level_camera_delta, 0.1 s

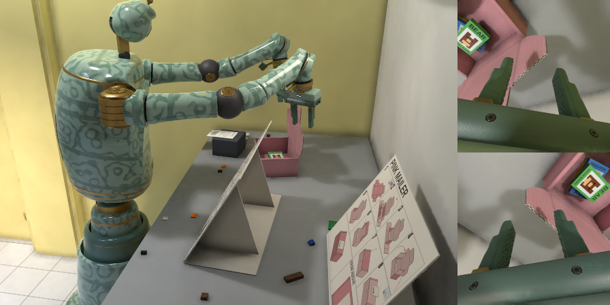R 246 469 1350, 10 99 13, -80 0 60, 49. L 223 466 1646, 16 98 -14, 73 -2 68, 50. Base. Camera 1495, 0 39 92, 100 1 0

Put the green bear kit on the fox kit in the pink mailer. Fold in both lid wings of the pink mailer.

R500527507501500499495 L508529499499500501494
